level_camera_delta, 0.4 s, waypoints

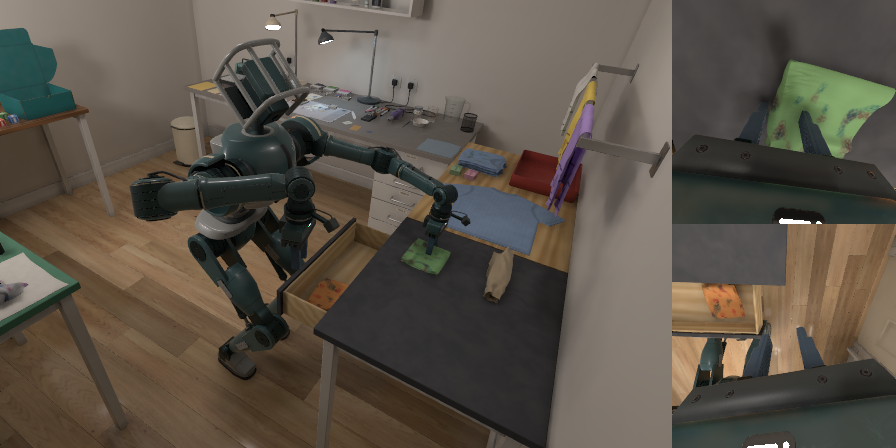R -50 615 737, 1 100 0, -27 0 -96, 36. L 387 818 1077, -2 100 -5, -51 -6 -86, 44. Base. Camera 1592, 4 57 82, 100 -6 0

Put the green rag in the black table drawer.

R501501500500500500500 L499505499500500500498 B500500500
